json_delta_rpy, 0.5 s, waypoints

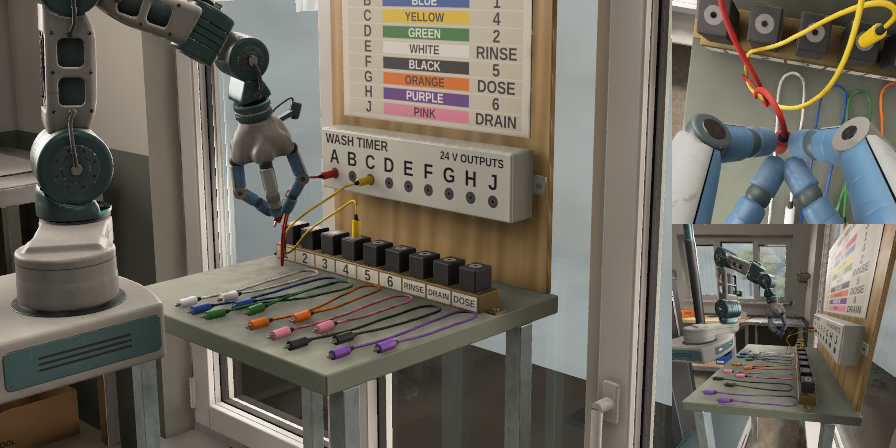R 476 61 129, 25 4 -97, -55 -82 -18, 12, tips 0 -20 156, 17 0 156, 0 11 153, -10 0 153. Base. Camera -643 -1367 523, 64 73 -23, 75 -66 -2

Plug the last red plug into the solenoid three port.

{"arm": {"position": {"x": 87.4, "y": -15.5, "z": -17.6}, "rotation": {"roll": 4.6, "pitch": -24.0, "yaw": -0.9}, "grip": 0.00, "thumb": {"thumb_x": 0.0, "thumb_y": 12.2, "thumb_z": -6.1}, "index": {"index_x": -19.2, "index_y": 0.0, "index_z": -11.1}, "middle": {"middle_x": 0.0, "middle_y": -12.3, "middle_z": -7.2}, "ring": {"ring_x": 12.4, "ring_y": 0.0, "ring_z": -7.2}}, "base": {"forward": -0.3, "left": 0.0, "turn_left": 0.0}}
